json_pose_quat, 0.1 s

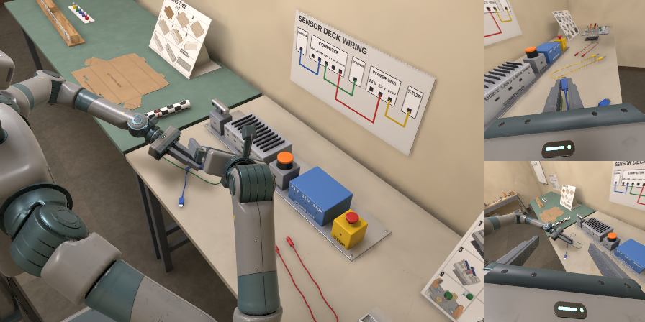R 484 -190 434, 27 86 -44, 79 -46 -40, 128. L 586 124 97, 42 -85 -33, -90 -44 0, 16. Base. Camera 84 -841 1100, 43 60 -68, 81 -58 -1
{"right": {"position": [0.484, -0.190, 0.434], "rotation": [0.403, -0.781, -0.329, -0.345], "gripper": 0.128}, "left": {"position": [0.586, 0.124, 0.097], "rotation": [0.307, 0.693, -0.430, 0.491], "gripper": 0.016}, "base": [0.000, 0.000, 0.000]}

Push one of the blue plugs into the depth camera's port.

{"right": {"rotation": [0.402, -0.781, -0.330, -0.345]}, "left": {"position": [0.607, 0.159, 0.099], "rotation": [0.248, 0.738, -0.355, 0.518], "gripper": 0.000}}
